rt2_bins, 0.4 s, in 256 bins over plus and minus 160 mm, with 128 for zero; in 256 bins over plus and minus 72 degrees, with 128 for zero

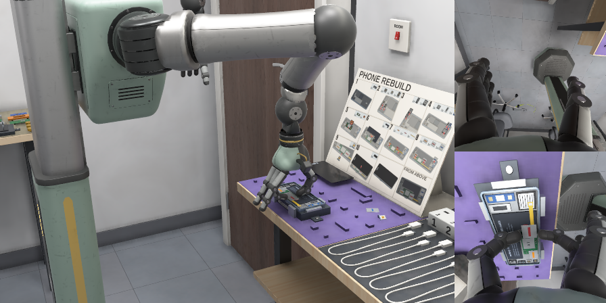R 422 -180 28, 0 0 -100, -100 1 0, 25, tips 0 -23 129, 23 93 136, 0 20 130, -23 88 140. L 379 349 255, 0 0 -100, 0 -100 0, 126, tips 0 76 145, 23 -74 147, 0 -74 147, -23 -74 147. Base. Camera -225 -1324 632, 36 87 -34, 92 -40 -4

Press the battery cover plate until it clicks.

0 128 128 134 128 128 128 204 128 128 128 128 131 126 128 128 128 128 131 126 128 128 128 128 128 128 0 128 128 128 128 128 128 128 128 128 128 128 128 128 128 128
